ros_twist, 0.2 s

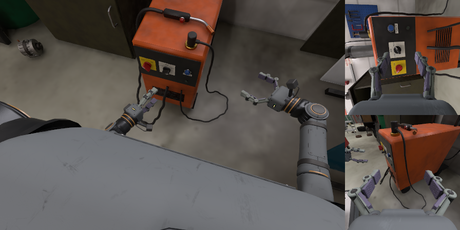R 543 -165 605, 45 86 -24, 88 -48 -5, 106. L 427 202 501, 92 -35 -18, -17 5 -98, 65. Camera 105 16 1208, 34 11 -93, 29 -96 0

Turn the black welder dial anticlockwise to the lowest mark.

right_twist: {linear: {x: 0.000, y: 0.000, z: 0.000}, angular: {x: 0.00, y: 0.00, z: 0.00}}
right_gripper: {position: 0.106}
left_twist: {linear: {x: 0.080, y: -0.026, z: 0.001}, angular: {x: -1.05, y: -0.16, z: 0.73}}
left_gripper: {position: 0.055}
